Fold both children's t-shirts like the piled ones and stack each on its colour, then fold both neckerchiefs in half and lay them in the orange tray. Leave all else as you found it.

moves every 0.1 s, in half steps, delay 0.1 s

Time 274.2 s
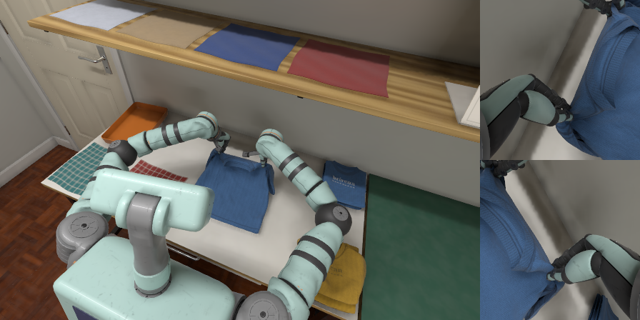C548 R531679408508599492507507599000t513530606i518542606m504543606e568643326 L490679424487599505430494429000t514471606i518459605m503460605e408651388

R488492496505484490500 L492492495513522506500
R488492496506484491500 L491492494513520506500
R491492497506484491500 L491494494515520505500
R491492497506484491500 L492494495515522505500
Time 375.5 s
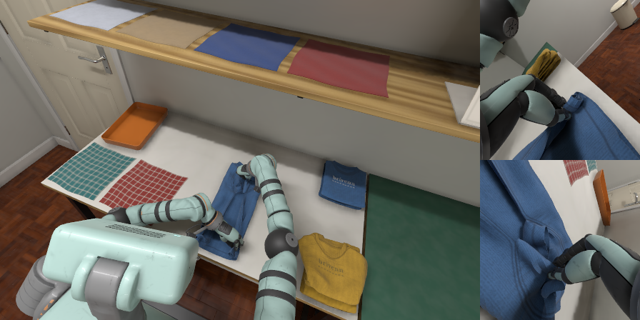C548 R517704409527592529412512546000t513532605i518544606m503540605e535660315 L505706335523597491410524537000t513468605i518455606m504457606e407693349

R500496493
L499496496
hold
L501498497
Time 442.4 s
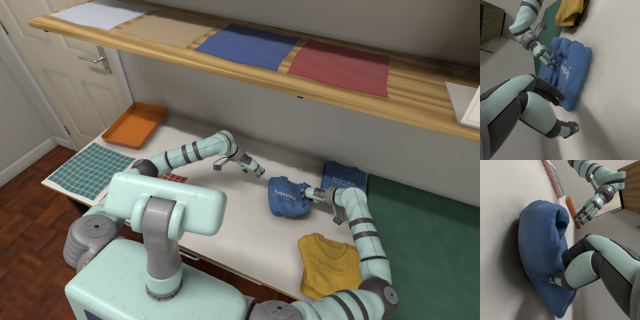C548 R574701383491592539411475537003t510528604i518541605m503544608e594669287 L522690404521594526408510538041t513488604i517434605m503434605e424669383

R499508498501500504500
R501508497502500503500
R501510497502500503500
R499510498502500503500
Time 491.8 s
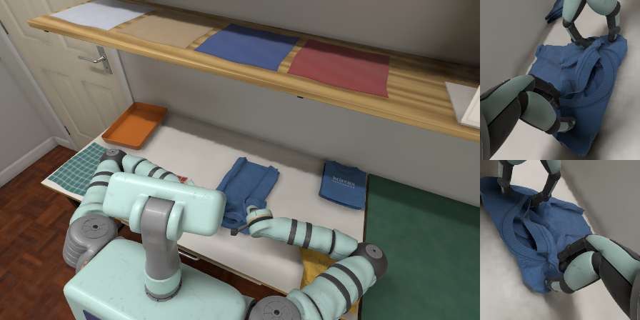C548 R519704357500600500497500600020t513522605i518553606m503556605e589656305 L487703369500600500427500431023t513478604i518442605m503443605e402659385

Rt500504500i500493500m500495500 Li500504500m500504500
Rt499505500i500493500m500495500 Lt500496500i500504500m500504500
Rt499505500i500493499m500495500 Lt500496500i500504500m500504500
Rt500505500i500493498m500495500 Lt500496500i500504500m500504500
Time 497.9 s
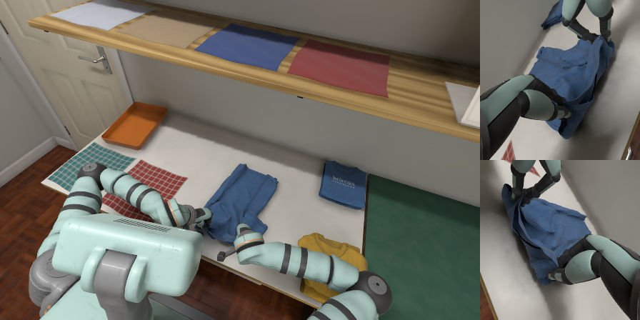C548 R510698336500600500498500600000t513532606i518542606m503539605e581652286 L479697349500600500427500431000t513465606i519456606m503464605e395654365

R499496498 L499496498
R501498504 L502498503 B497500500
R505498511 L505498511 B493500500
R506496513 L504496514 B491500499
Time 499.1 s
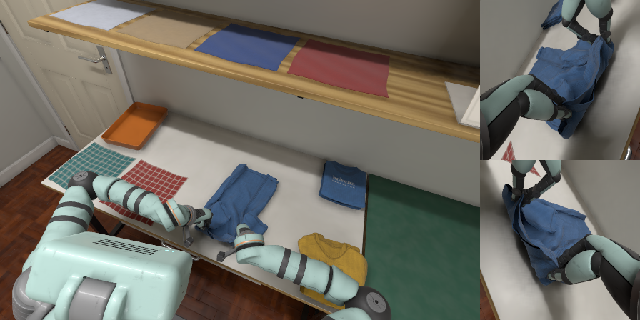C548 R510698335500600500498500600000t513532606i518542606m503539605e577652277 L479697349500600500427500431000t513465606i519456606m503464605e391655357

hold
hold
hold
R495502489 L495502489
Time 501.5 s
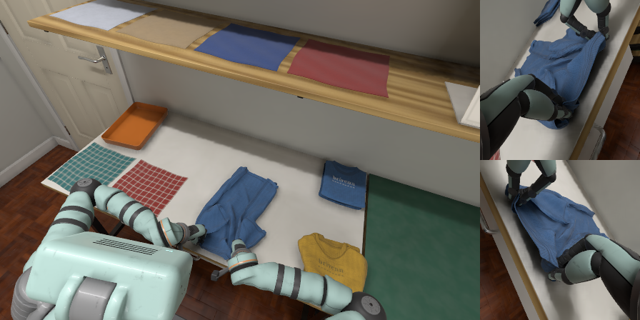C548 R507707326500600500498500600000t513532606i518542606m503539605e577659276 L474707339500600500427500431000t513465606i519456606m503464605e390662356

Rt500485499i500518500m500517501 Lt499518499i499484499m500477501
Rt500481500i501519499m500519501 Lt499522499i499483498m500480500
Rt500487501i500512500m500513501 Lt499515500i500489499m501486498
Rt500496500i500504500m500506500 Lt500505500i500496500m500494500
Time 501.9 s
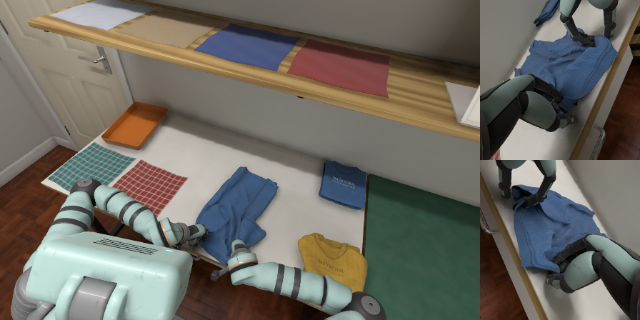C548 R507707326500600500498500600024t513521604i518558605m503556605e577659276 L474707339500600500427500431024t513478604i518442605m503442605e390662356

Li500500501m500500501
Ri500499500
Lt500499500i500501500
Lm500501500
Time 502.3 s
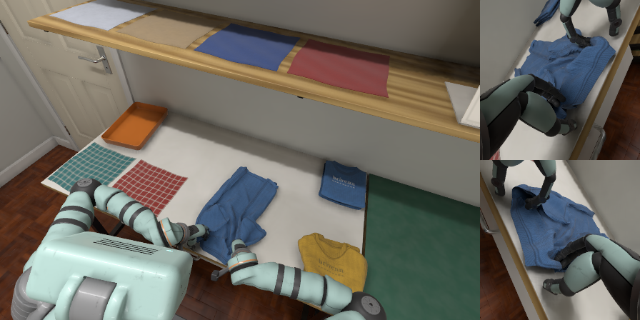C548 R507707326500600500498500600033t513517604i518562605m503562605e577659276 L474707339500600500427500431032t513483604i518438605m504438605e390662356

R499496498 Lm500501500
L499494498
R499494498
hold
R499494498 L501494497
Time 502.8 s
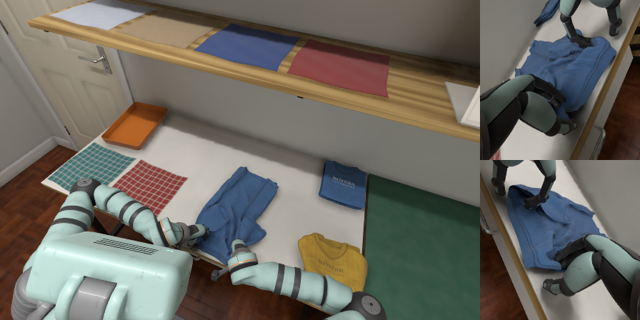C548 R507706326500600500498500600033t513517604i518562605m503562605e577659276 L474707339500600500427500431032t513483604i518438605m504438605e390662356

hold
hold
R499496498 L500496500
hold
R499496498 L499496498
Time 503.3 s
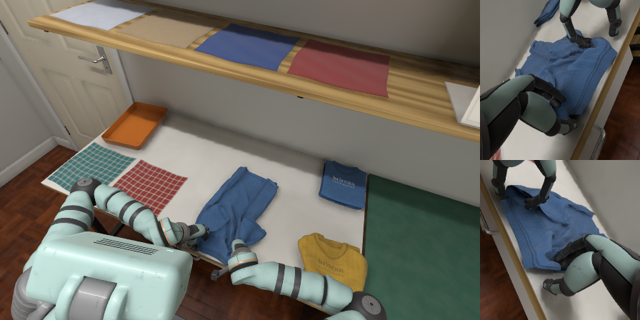C548 R507706326500600500498500600033t513517604i518562605m503562605e577658276 L474706339500600500427500431032t513483604i518438605m504439605e390662356

hold
hold
R499480498 L499480498
R499462498 L499462498
R498458497 L498458497
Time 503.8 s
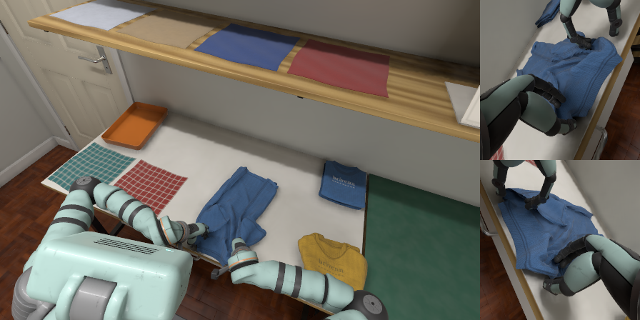C548 R507702326500600500498500600033t513517604i518562605m503562605e577655277 L474702339500600500427500431032t513483604i518438605m504439605e390658357

R504460499500496500500 L498460501500502500500
R525464510500484500500 L492464524500514500500
R549470520500472500500 L483472547500528500500
R560474523500466500500 L478474557500534500500
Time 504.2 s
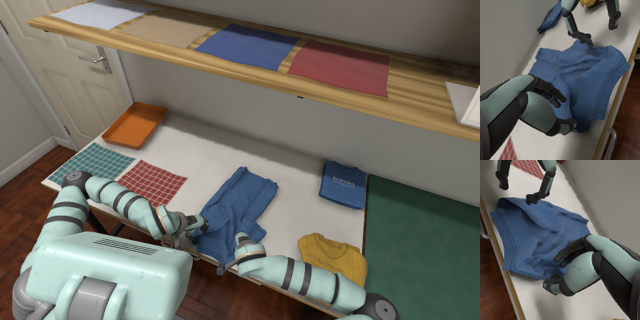C548 R511695328500600500489500599033t513517604i518562605m503562605e579651273 L473696343500600500422500437032t513483604i518438605m504439605e387654357

R563474523500466500500 L477472560500536500500
R563472523500466500500 L479472559500536500500
R561472524500464500500 L480472561502534499500
R561472524502464499500 L480472561502534499500
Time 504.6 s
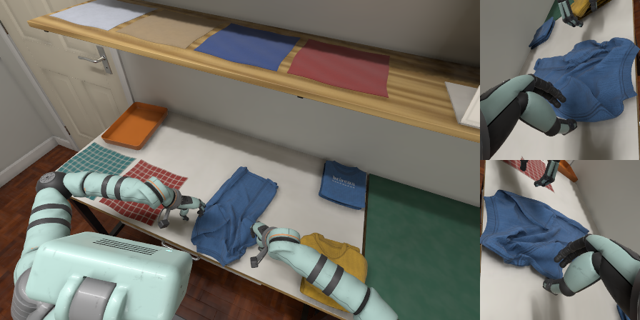C548 R525690334500600499463501593033t513517604i518562605m503562605e585646260 L468690357500600500408500460032t513483604i518438605m504439605e374651352

R557474522502468499500 L480474556502532499500
R534484511502480499500 L486482533502520499500
R508494502
R499496498
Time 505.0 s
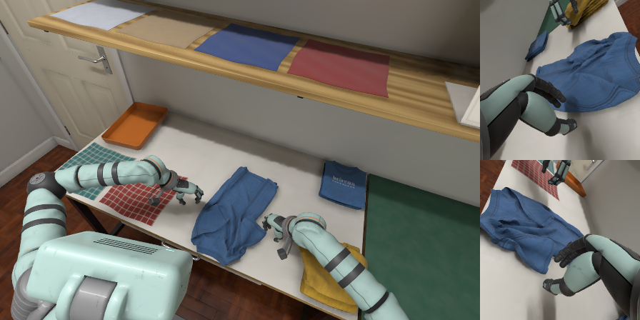C548 R534686338500600500446500584033t513517604i518562605m503562605e586645256 L465686367501600500402501478032t513483604i518438605m504439605e370649350

hold
R499498498500500500500
L499498498500502500500
R483500504500498500500 L513500513503508501500t500498500i500502500m500501500
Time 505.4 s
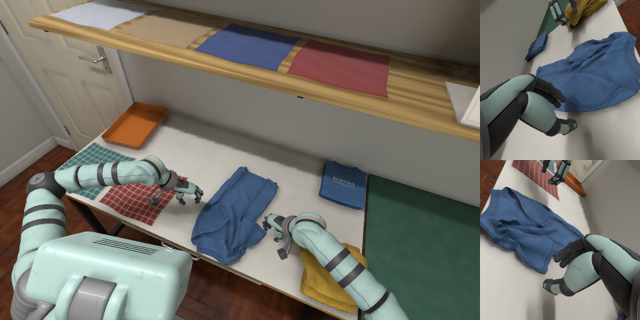C548 R534686338500600500446500584033t513517604i518562605m503562605e586645256 L465686366501600500402501479032t513483604i518438605m504439605e370649350

R453504512 L537504538509518499500t500492499i500505499m500503499
R433508518500496500500 L553508556515526497500t500499500i500501500m500501500
R428510521500494500500 L558510563517530496500i500499500
R428508521500496500500 L558508563517530496500
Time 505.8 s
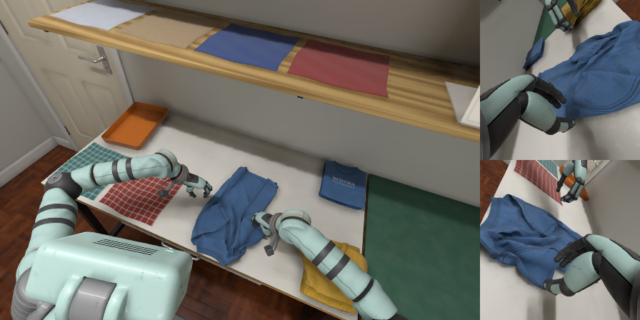C548 R524688341500600500444500583033t513517604i518562605m503562605e584647263 L474688376502600507400502494026t513479604i518441605m504440605e378653354

R427506519500496500500 L558508560517530496500
R430510517 L559512554517530496500
R434518519 L560518552518526498500
R437522520 L562520548519524500500
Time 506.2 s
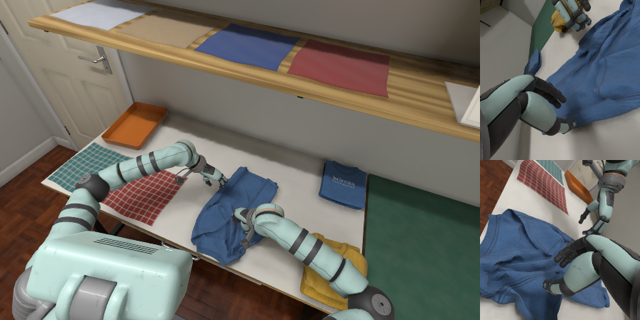C548 R508691346500600500442501582033t513517604i518562605m503562605e578650277 L487691390507598517402504517029t513481604i518440605m504440605e395659357

R439522521 L562522548519524500500
R439524521 L562522548519524500500
R438524519 L562522548519524500500
R454516513 L546518534516518499500
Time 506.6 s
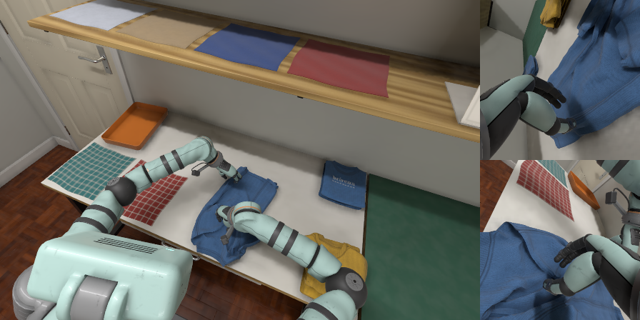C548 R494697351500600499442501582033t513517604i518562605m503562605e569654288 L502697402511596527407501536029t513481604i518440605m504440605e415661357

R477504505 L521506510509508499500
L503498498
hold
hold
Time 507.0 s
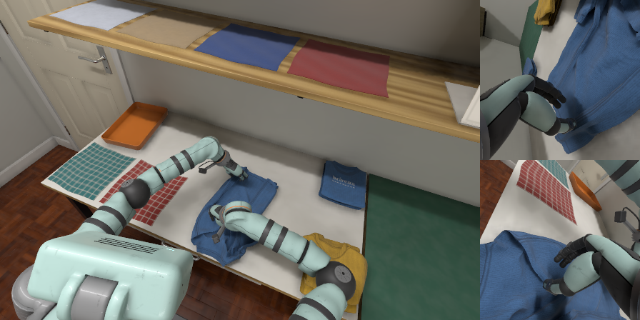C548 R490699353500600500442500582033t513517604i518562605m503562605e564656292 L506698405513594531409499541029t513481604i518440605m504440605e426660355

hold
hold
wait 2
R497508492500504500500 L493504497502508503500
R495520489500510500500 L490514499503514505500
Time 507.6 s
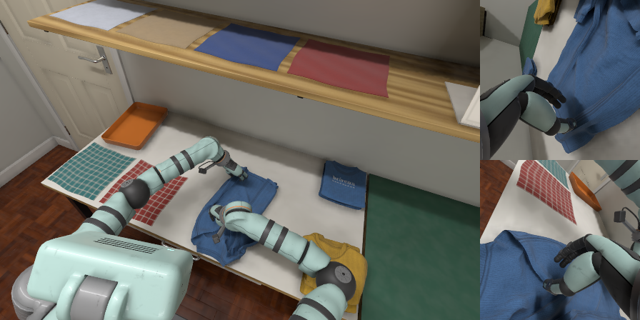C548 R490699352500600500443500582033t513517604i518562605m503562605e564657292 L506699405513594532409499542029t513481604i518440605m504440605e426660355

R495522489502514499500 L490518499502516506500
R496520491502514499500 L490518499502516506500
R497518492 L493514497502510503500
R498514497 L497512495
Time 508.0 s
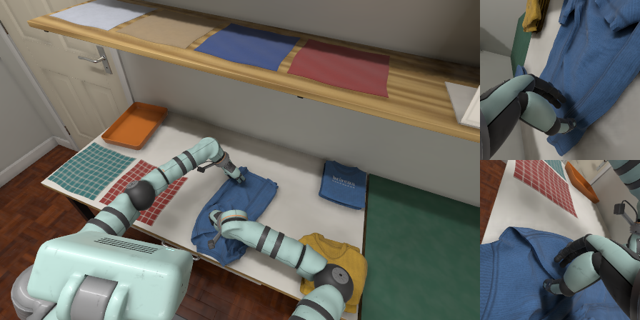C548 R489704351500600500451500587033t513517604i518562605m503562605e564660292 L504704406513594531415494553029t513481604i518440605m504440605e430660353

R499512498 L497512495
R499512498 L498510497
R499506498 L498504497
hold
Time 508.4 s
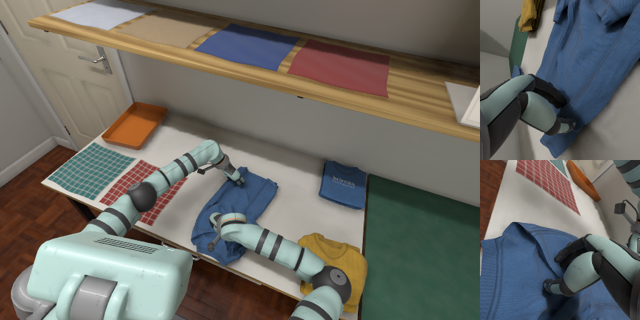C548 R489708351500600500451500587033t513517604i518562605m503562605e564662292 L504707406513594532415494553029t513481604i518440605m504440605e432661352

hold
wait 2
R501498497 L496496493
hold
hold
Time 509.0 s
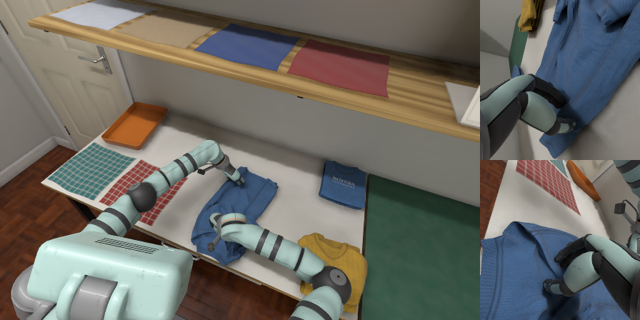C548 R489708350500600500451500587033t513517604i518562605m503562605e564662291 L504707406513594532415494553029t513481604i518440605m504440605e431661353

hold
R498498501t500503500i500497500m500497500 L497496495t500497500i500503500m500504500
R497498502t500504500i500495500m500496500 Lt500496500i500504500m500505500
R497496502t500504500i500495500m500496500 L495496496t500496500i500504500m500505500
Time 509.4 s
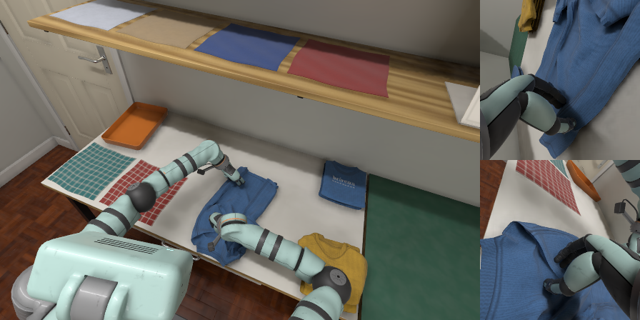C548 R489708351500600500451500587028t513519604i518559605m503560605e564662292 L504707406513594532415494553024t513479604i518442605m504443605e431662353

R497496502t500504500i500495500m500496500 Lt500496500i500504500m500505500
R497498502t500504500i500495500m500496500 L495496496t500496500i500504500m500505500
R497498502i500495500m500496500 Li500505500m500505500
R497498502t500503500i500495500m500496500 L496496498t500497500i500505500m500506500
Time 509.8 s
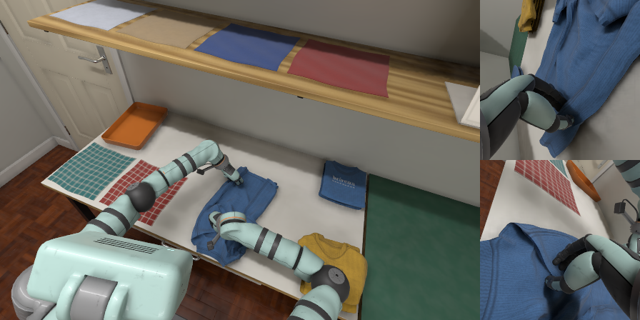C548 R488708352500600500451500587019t513523604i518554605m503555605e563662292 L504707406513594532415494553015t513475604i518446605m504448606e431662353

R497498502t500503500i500494500m500496500 Lt500496500i500505500m500506500
R497496502t500504500i500494500m500496500 L497496495t500496500i500505500m500506500
R497496502t500504500i500494499m500496500 L495496496t500496500i500505500m500506499
R497498502t500504500i500494499m500496500 Lt500496500i500505500m500506499
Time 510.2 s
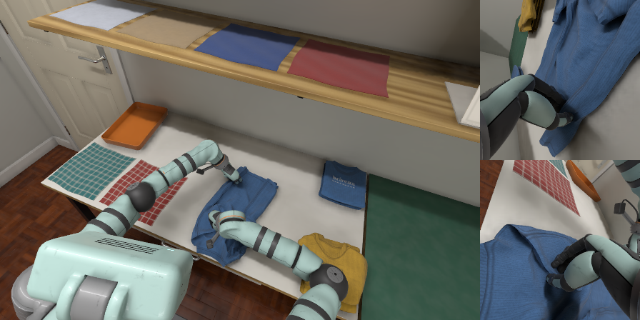C548 R488708353500600500451500587009t513527604i518547606m503550605e562662293 L503707406513594532415494553004t513471604i518453605m504456606e430662353

R497498502t500504500i500494500m500496501 Lt500496500i500505500m500506500
Rt500505500m500496500 Lt500495500i500506499
Rt500505500i500495499m500495500 Lt500494500i500506499
Rt500505500i500495498m500495500 Lt500492499i500505498
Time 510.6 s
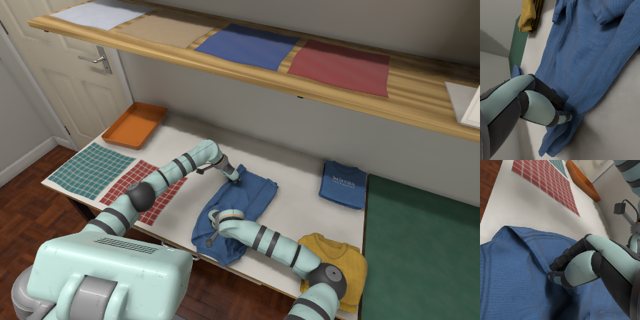C548 R487708353500600500451500587001t513530605i518543606m503545605e562662294 L503707406513594532415494553000t513470605i518457606m503460607e431662353

Rt500506499m500495500 Lt500488496i499507497m500506497
Rt500508500m500494500 Lt502472488i498517492m501511494
Rt501511496i499495498m500497498 Lt505460476i496525485m502515490
Rt503528487i497484492m501491494 Lt506458473i496527483m502514490
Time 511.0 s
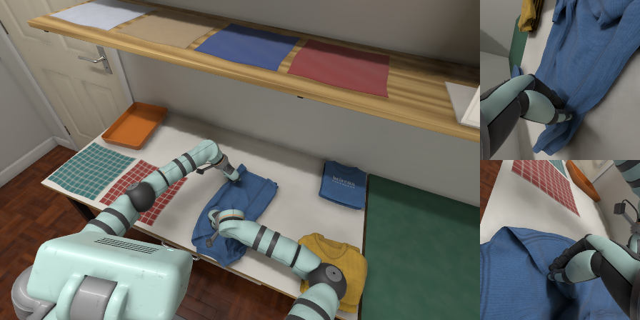C548 R487707353500600500451500587000t513533606i518540604m503541606e562662294 L503707406513594532415494553000t513468605i518458605m503462606e431662353

Rt505539476i496477487m502486491
Rt506539473i496475484m502485491
Rt507537475
hold
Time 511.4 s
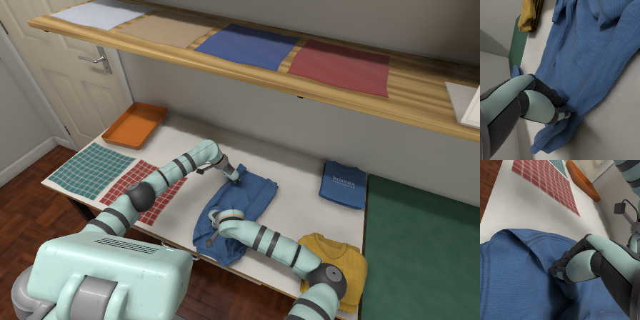C548 R487708353500600500451500587000t511539603i517536603m503542606e562662293 L503707406513594532415494553000t513465604i519458606m504463604e431662353

R499492498 L497492495
R496480498t508533477 L498484494
R496472498 L499480496
R497470499 L499480496
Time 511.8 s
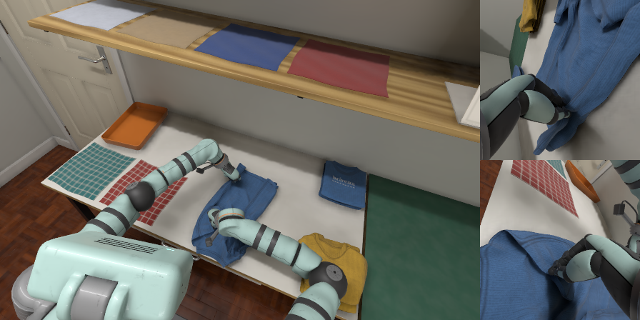C548 R487704353500600500451500587000t511541603i517535603m503543607e562660294 L504705406513594532415494553000t513465604i519458606m504463604e430661353

R497470499 L498480494
R496472498 L498478494
R496478498 L499484496
R499488498 L499492496
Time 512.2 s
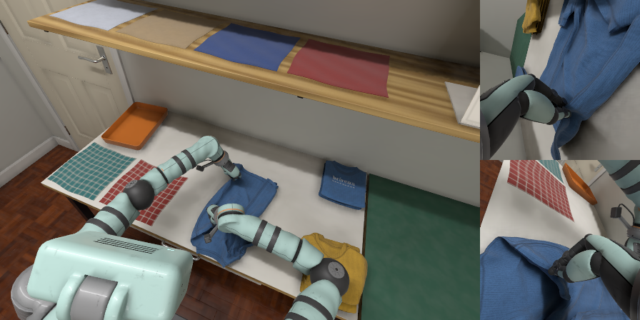C548 R486699354500600500451500587000t511541603i517535603m503543607e562657295 L504701406513594532415494553000t513465604i519458605m504463604e430660353

L498496494
hold
hold
hold
hold
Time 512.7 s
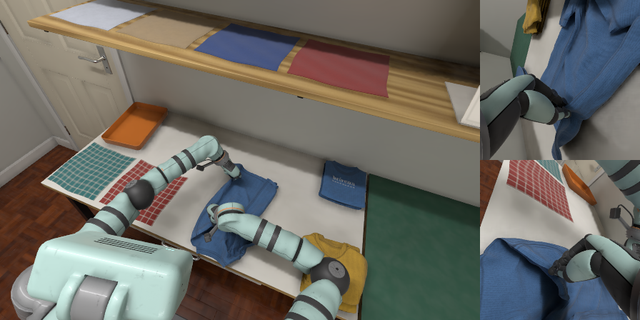C548 R487699354500600500451500587000t511541603i517535603m503543607e562657295 L504701406513594532415494553000t513465604i519458606m504464604e430659353

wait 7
Lt506463475
hold
Ri497480486
hold
hold
hold
hold
hold
hold
R502486496 L501490494
R503476493 L503484491
R503472493 L503484491
R504472495 L503484491
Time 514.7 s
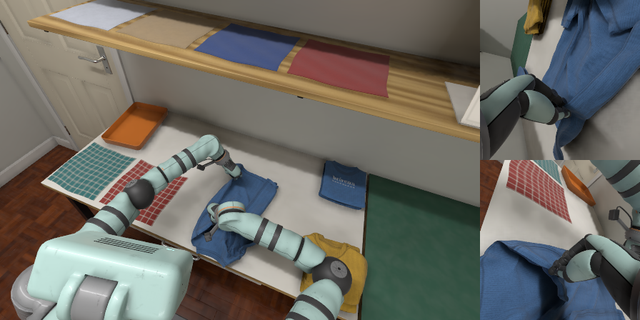C548 R487696353500600501450500587000t511541603i517535603m503543607e562655295 L505700405513594532415494553000t513465604i519458606m504463604e430659353

R506472494 L505484490
R506472494 L505484492
R503472493 L505484492
R503472493 L503484491
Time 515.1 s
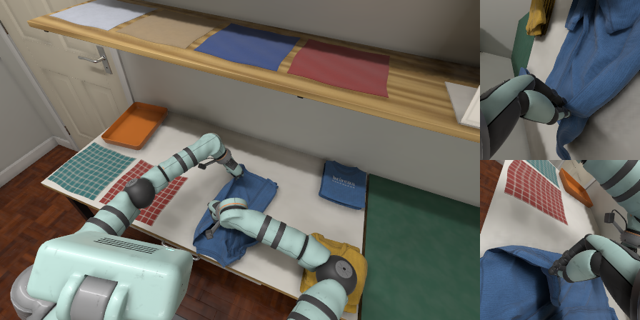C548 R488690352500600500451500587000t511541603i517535603m503543607e563651294 L506697405513594532415494553000t513464604i519458606m504463604e431658353

R503470493 L503484491
R504474495 L505486490
R509488492 L508492490
R517502489 L511498491
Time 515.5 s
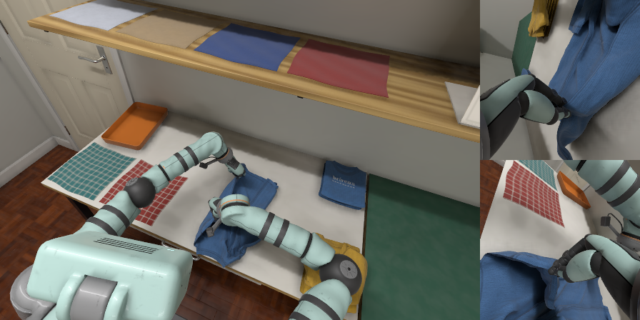C548 R489685351500600501451500587000t511541603i517535603m503543607e564647293 L508695403513594532415494553000t513465604i519458605m504463604e431656353

R518508488 L512502490
R518508488 L513502487
R518508488 L513502487
R514508488 L510502489
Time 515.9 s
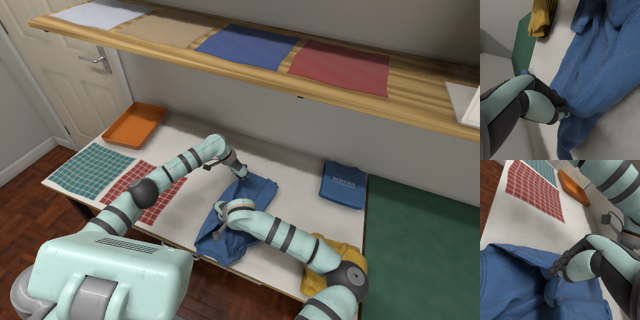C548 R494687349500600501451500587000t511541603i517535603m503543607e568648290 L511696402513594532415494553000t513465604i519458605m504463604e434656352

R509504492 L505500492
hold
hold
hold
L497496495
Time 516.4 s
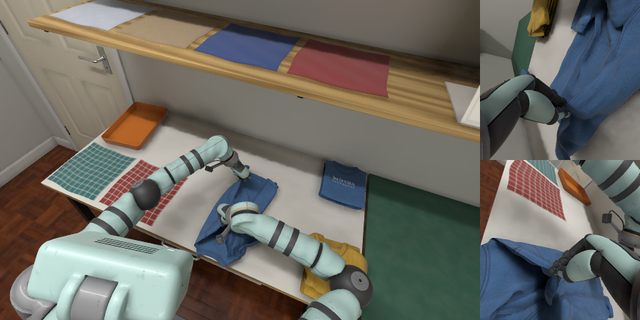C548 R496689348500600500451500587000t511541603i517535603m503543607e570649288 L513696401513594532415494553000t513465604i519458605m504464604e436657352

hold
R497496499
hold
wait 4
R506506494 L502502492
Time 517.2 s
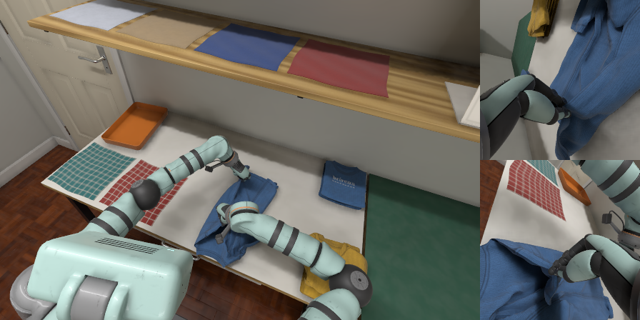C548 R495688348500600500451500587000t511541603i517535603m503543607e569649288 L513696401513594532415494553000t513465604i519458605m504464604e435657352

R512516490 L508508490
R516522487 L510510489
R517522489 L508508490
R514520488 L508510490
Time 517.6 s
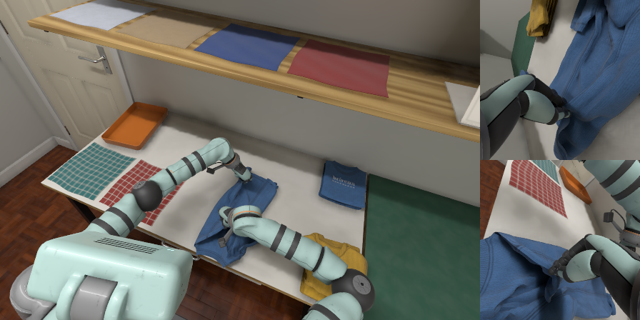C548 R498692347500600501450500587000t511541603i517535603m503543607e571651286 L514698400513594532415494553000t513465604i519458605m504464604e437657351

R514520488 L508510487
R512522490 L505510490
R509522492 L503510491
R509522492 L503510491
